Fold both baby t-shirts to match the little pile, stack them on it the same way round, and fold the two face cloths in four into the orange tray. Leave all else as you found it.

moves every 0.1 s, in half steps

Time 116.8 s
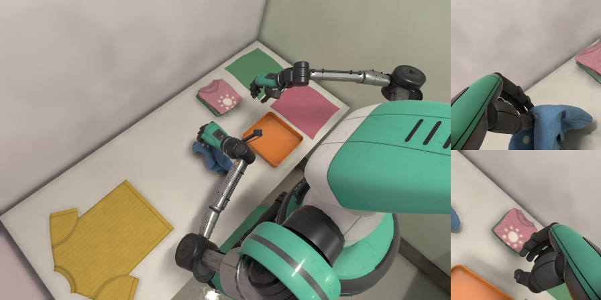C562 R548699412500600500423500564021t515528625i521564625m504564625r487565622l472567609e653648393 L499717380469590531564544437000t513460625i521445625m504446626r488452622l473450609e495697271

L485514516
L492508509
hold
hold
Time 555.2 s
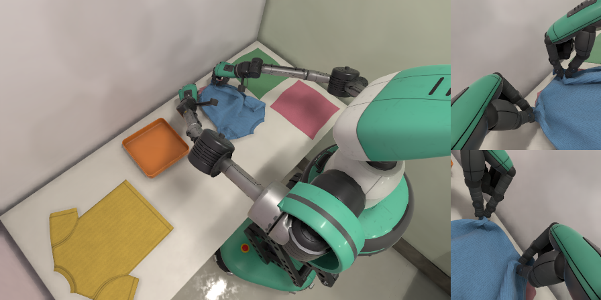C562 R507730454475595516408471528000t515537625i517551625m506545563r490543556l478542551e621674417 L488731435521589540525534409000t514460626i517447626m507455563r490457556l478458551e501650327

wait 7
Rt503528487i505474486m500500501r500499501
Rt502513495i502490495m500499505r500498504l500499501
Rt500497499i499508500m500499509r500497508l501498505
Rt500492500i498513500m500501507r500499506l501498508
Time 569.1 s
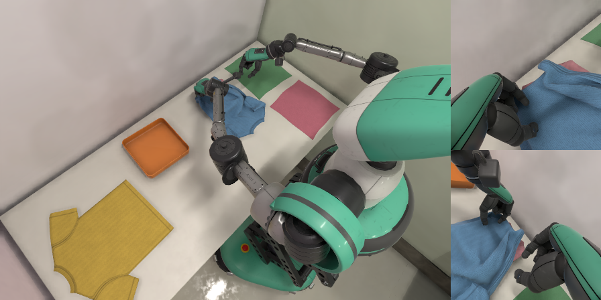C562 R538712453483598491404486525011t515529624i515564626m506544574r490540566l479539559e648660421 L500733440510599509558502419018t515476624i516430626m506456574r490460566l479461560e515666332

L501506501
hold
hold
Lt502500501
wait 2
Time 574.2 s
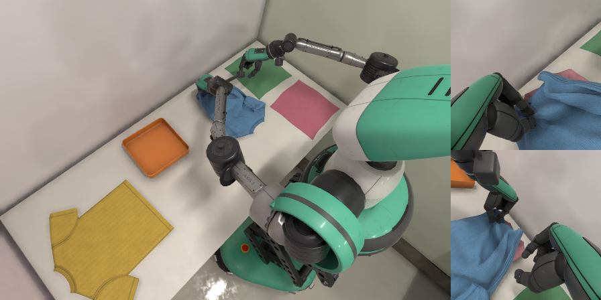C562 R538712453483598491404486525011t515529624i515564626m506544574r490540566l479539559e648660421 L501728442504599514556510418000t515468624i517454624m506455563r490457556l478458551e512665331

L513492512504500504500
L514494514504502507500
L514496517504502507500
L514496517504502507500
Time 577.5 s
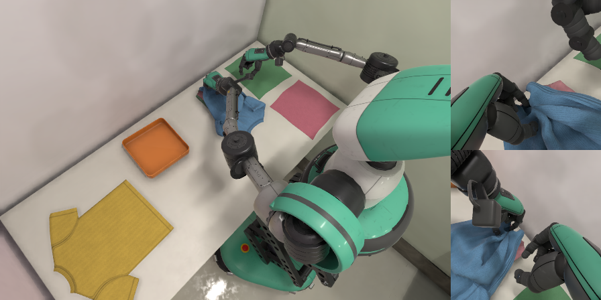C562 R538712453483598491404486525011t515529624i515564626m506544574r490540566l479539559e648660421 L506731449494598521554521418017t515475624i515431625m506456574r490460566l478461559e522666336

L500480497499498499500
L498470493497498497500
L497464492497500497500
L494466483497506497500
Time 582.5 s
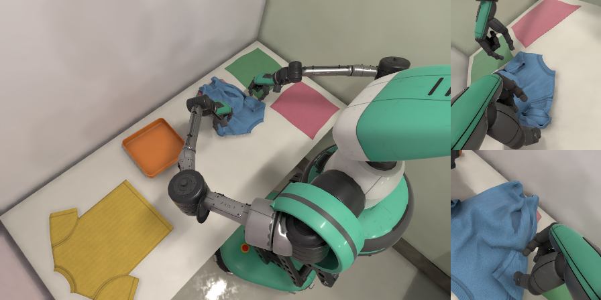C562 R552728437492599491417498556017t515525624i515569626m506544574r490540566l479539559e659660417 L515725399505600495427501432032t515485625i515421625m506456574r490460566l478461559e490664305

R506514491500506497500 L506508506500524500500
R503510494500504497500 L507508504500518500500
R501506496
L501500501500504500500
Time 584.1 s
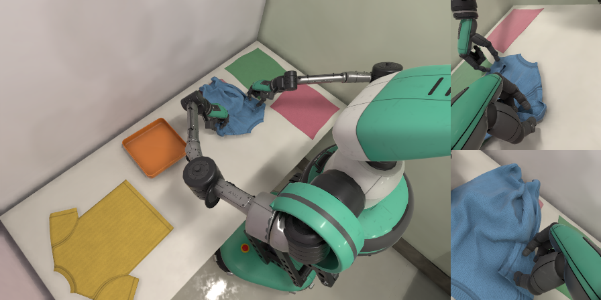C562 R552737437493599492424500565017t515525624i515569626m506544574r490540566l479539559e656665417 L511735400503600494410500456004t515467623i516440623m506456573r490460565l479461559e498668316

R500514500 L500524500t501491498i501508498m500500498r500500498l500500498
R500512500 L500522500t500502501i499497501m500500501r500500501l500500501
R501510499 L500518500r500500501l500500501
R501508499 L500514500t499508502m500500502
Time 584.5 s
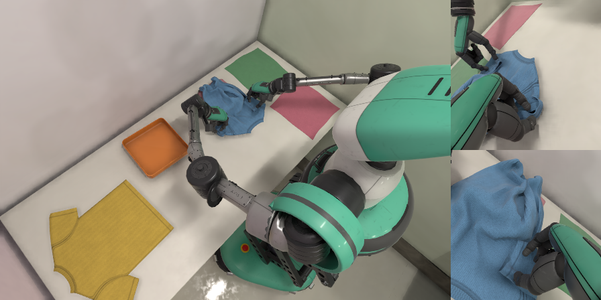C562 R552740437493599492424500565017t515525624i515569626m506544574r490540566l479539559e655667416 L511740400503600494410500456006t515469624i516438625m506457574r490460566l478461559e500669317

L500508500
hold
hold
hold
Lt500494500i500505500
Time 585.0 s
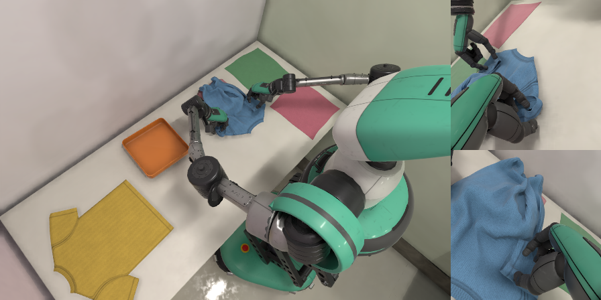C562 R552741437493599492424500565017t515525624i515569626m506544574r490540566l479539559e655667416 L511741400503600494410500456011t515472624i515435625m506456574r490460566l478461560e501670317

hold
Lt500494500i500505500
Lt500495500i501505500
Lt500496500i501505500
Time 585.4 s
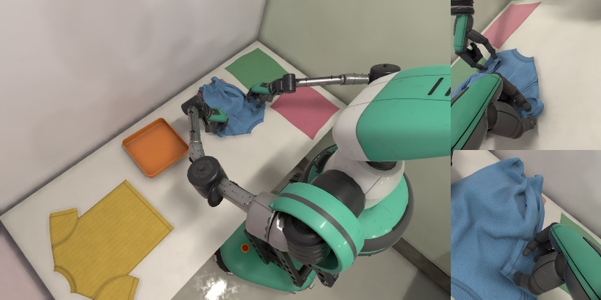C562 R552741437493599492424500565017t515525624i515569626m506544574r490540566l479539559e655667416 L511741400503600494410500456001t515464625i516441626m506456574r490460566l478461560e501670317

Lt500495500i501505500
Lt500495500i500505500
Lt500495500i500505500
Lt500495500i501506499
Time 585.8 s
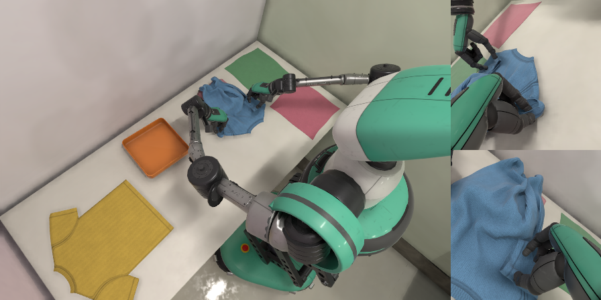C562 R552741437493599492424500565017t515525624i515569626m506544574r490540566l479539559e655667416 L511741400503600494410500456000t515460625i516445626m506456574r490460566l478461560e500670317

Lt500493499i501507498
Lt500493499i501507498
Lt501493497i501508497
Lt502481492i504520492m500500498r500500498l501500498
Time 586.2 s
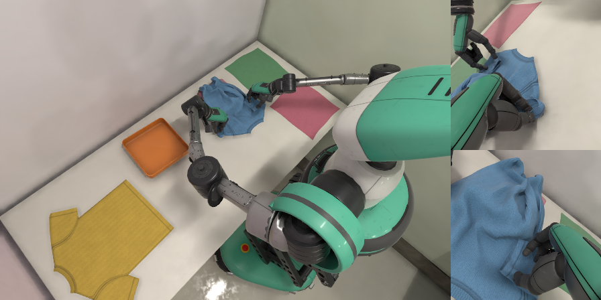C562 R552741437493599492424500565017t515525624i515569626m506544574r490540566l479539559e655667416 L511741400503600494410500456000t515460625i516446626m506456574r490460566l478461560e500670317

Lt504470485i506530485m500500497r500500497
Lt504466483i507533482m500500497l501500497
Li507532483m500500497r500500497
Lm500500497r500500497l500500498
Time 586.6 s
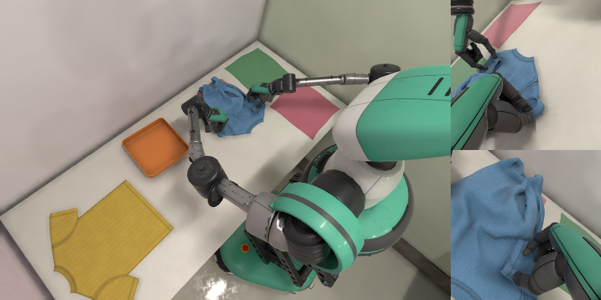C562 R552741437493599492424500565017t515525624i515569626m506544574r490540566l479539559e655667416 L511741400503600494410500456000t513459625i516447626m506456570r490460563l479461557e500670317

Lm500500497r500500497l500500498
Lm500500497r500500497l500500498
Lm500500497r500500497l500499498
Lm500500497l500499498
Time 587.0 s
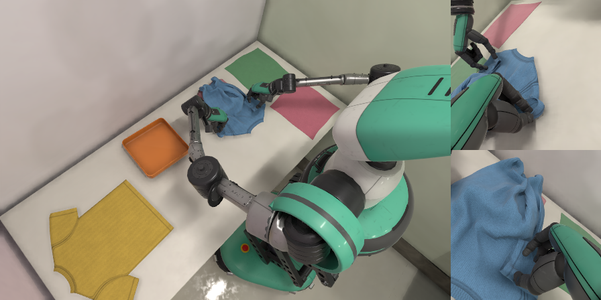C562 R552741437493599492424500565017t515525624i515569626m506544574r490540566l479539559e655667416 L511741400503600494410500456000t513459625i516448626m506456566r490460559l479460554e501670317

Lm500500497r500499497l500499498
Lm500500497l500499498
Lm500499498l500499498
Lr500499499
Lm500499499
Lr499498499
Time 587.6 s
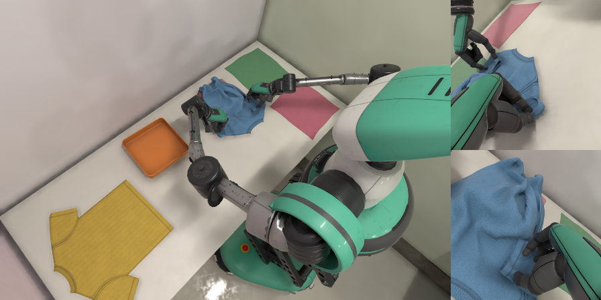C562 R552741437493599492424500565017t515525624i515569626m506544574r490540566l479539559e655667416 L511741400503600494410500456000t513459625i516448626m506455563r490458556l478458551e500670317

R500502500
R500504500
R499506499
R499506499
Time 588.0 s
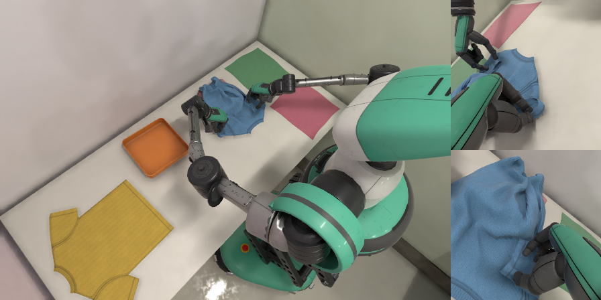C562 R552742437493599492424500565017t515525624i515569626m506544574r490540566l479539559e655667416 L511741400503600494410500456000t513459625i516448626m506455562r490457556l478458551e500670317

R499508499
R500508500
R501506499
R501506499
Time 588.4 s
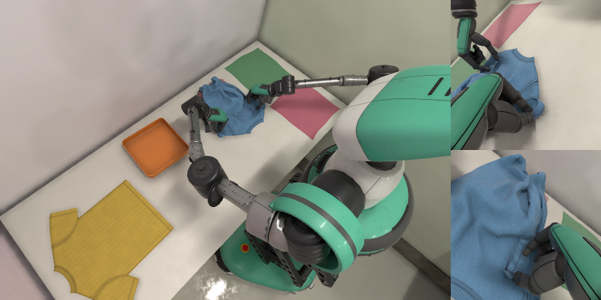C562 R552743437493599492424500565017t515525624i515569626m506544574r490540566l479539559e655668416 L511741400503600494410500456000t513459625i516448626m506455562r490457556l478458551e500670317

R499508499
R499508499t501499500
R501508499
R501508499
hold
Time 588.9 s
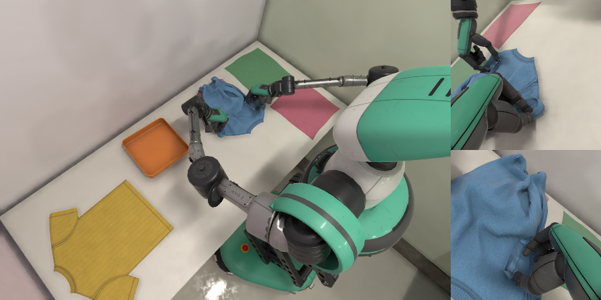C562 R551743437493599493424499565017t515524624i515569625m506544574r490540566l479539559e655668416 L512741400503600494410500456000t513459625i516448626m506455562r490457556l478458551e501670317

Ri499501500
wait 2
Rt501504500i500495500
hold
Rt500504500i500495500
Rt500504500i500494500
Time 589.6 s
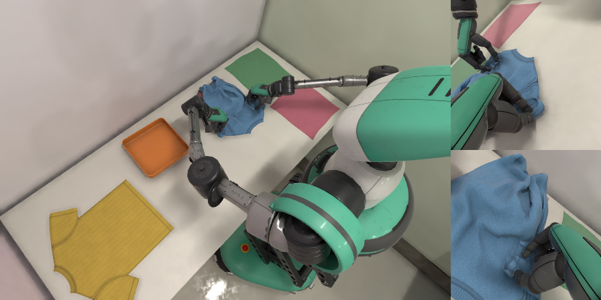C562 R551743437493599493424499565012t515527624i515565626m506544574r490540566l479539559e654668416 L512741400503600494410500456000t513459625i516448626m506455562r490457556l478458551e501670317

R501506499t500504500i501494500
Rt500504500i501494500
Rt500504500i501493500
R501508499t500504500i501494500
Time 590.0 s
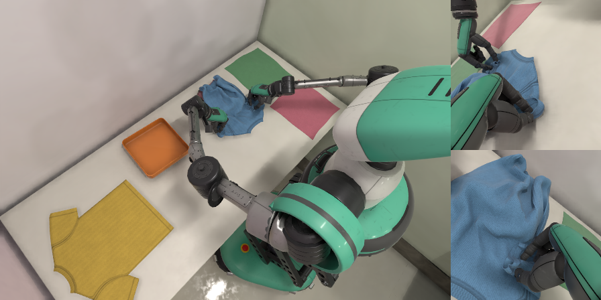C562 R551743437493599493424499565006t515531624i516559626m506544574r490540566l479539559e655668416 L511741400503600494410500456000t513459625i516448626m506455562r490457556l478458551e501670317

Rt500504500i501493500
Rt500505500i501493499
Rt500505500i501493499
Rt500506500i501493498
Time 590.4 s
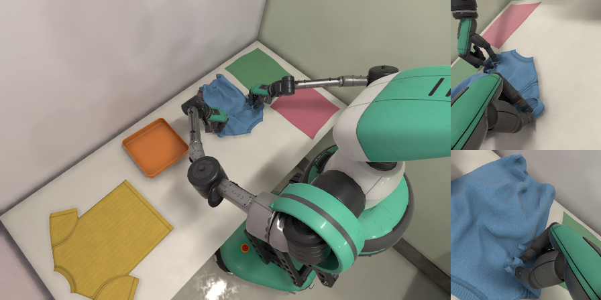C562 R551743437493599493424499565000t515533625i517553626m506544574r490540566l479539559e655668416 L512741400503600494410500456000t513459625i516448626m506455562r490457556l478458551e501670317

Rt500507498i501492498
Rt501519493i503481492m500500497r500500498l500500498
R500506500t503530487i506471485r500500497
R500506500t503533485i506468482m500500497l501500497
Rm500500497r500500497
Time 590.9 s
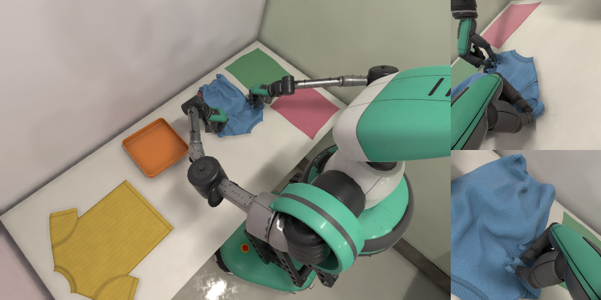C562 R551743437493599492424500565000t515535625i517551625m506544572r490540563l479539557e654668416 L511741400503600494410500456000t513459625i516448626m506455562r490457556l478458551e501670317

Rm500500497r500500497l501501498
R503508500m500500497l501500498
Rm500500497r500500497l500500498
Rm500500497l500500498
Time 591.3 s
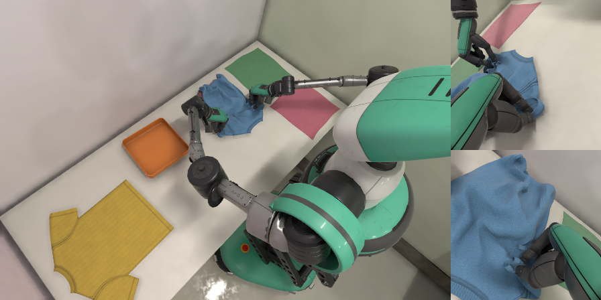C562 R551743437493599493424499565000t516535625i517551625m506544567r491540560l479539554e654668416 L511741400503600494410500456000t513459625i516448626m506455562r490457556l478458551e501670317

Rm500500497r500501497l500500498
Rm500500497l500501498
Rm500500497
Rm500501498r499501498l500501499
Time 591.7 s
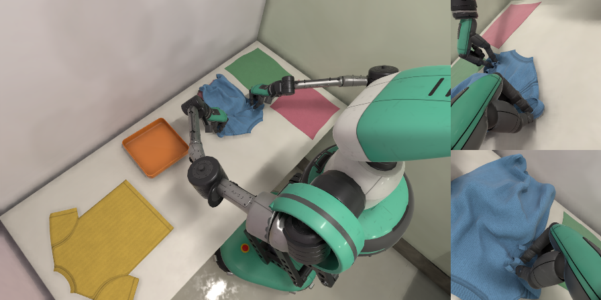C562 R551743437493599493424499565000t516535625i517551625m506544563r490541557l479541552e654668416 L511741400503600494410500456000t513459625i516448626m506455562r490457556l478458551e501670317

Rl500501499
Rr499501499
Rr500502499l500501499
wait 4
R503500500499500501500 L499494499500498500500
R503492500497498503500 L497490497501496499500
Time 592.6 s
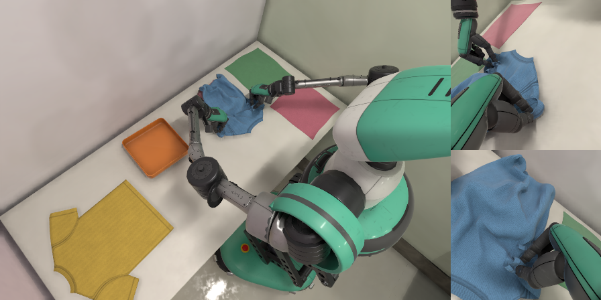C562 R552743437492599492424500565000t516535625i517551625m506545563r490543556l478542551e655668416 L511740400503600494410500456000t513459625i516448626m506455562r490457556l478458551e500670317

R503484500497498506500 L496484496503492497500e480494481
R504474501497498506500 L497482492503490494500e477494475
R507470501497496509500 L496480487504488493500
R507470501496496510500 L494480486504486490500
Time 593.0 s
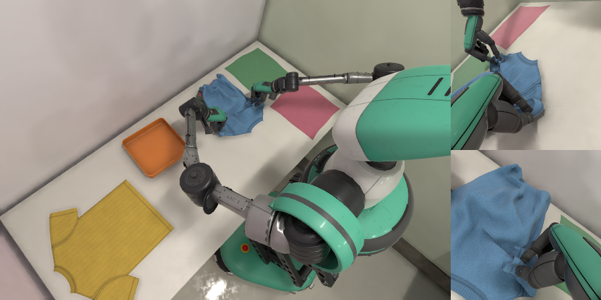C562 R552738437488599490423497563000t516535625i517551625m506545563r490543556l478542551e658665416 L511736398507600497414505449000t513459625i516448626m506455562r490457556l478458551e496669312

R507476501496496510500 L493484485504484490500
R507482501494496509500 L491490483504486493500
R509490503494496509500 L491496480504488493500
R511494503494498509500 L491498480504490493500
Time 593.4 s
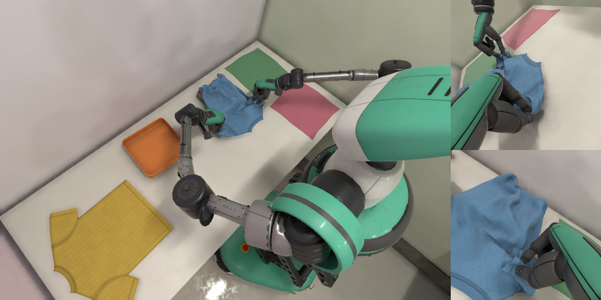C562 R554735437482597485422495562000t516535625i517551625m506545563r490543556l478542551e661662416 L509734395513599501420511441000t512459625i516448626m506455562r490457556l478458551e492670304

R513498501494498509500 L491500478504490493500
R514498503494496509500 L491500475506490494500
R516498501494496509500 L488502472506490494500
R516498501494498509500 L488504469504490493500
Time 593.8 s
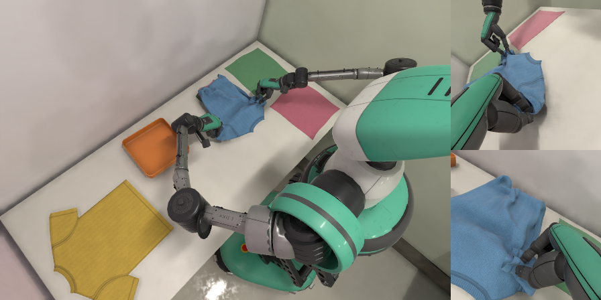C562 R556735437477595481421493560000t516535625i517551625m506545563r490543556l478542551e664659415 L507735390516598506424516436000t512459625i516448626m506455562r490457556l478458551e489672295

R517500500494498509500 L488502469504490493500
R518500501494498509500 L490504470504490493500
R518498501494498509500 L491504472506490494500
R517498500494498509500 L492504470506490494500
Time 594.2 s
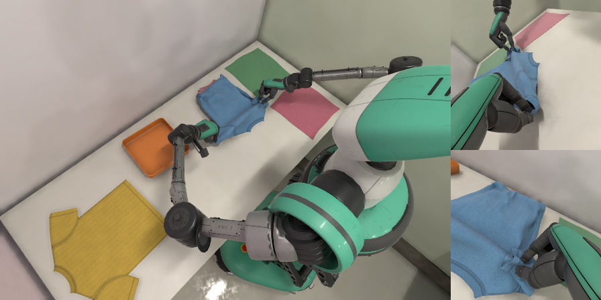C562 R560735437471593477420491560000t516535625i517551625m506545563r490543556l478542551e667656414 L506735384520597511430522432000t512459625i516448626m506455562r490457556l478458551e488674286

R517500500494496509500 L491504472506490494500
R517504497496496507500 L494506472506490494500
R517506497496496504500 L495508473504488496500e496498460
R518512495496498504500 L494508472504488496500
